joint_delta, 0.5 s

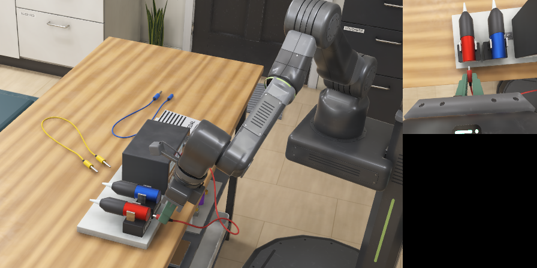R joints -86 61 56 -22 58 84, 245 674 77, 33 8 -94, 22 -98 0, 10. Torso joints 466. Base. Camera -294 1635 962, 38 -77 -52, -87 -48 8

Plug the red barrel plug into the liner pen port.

R501498502500500500490 B500500500
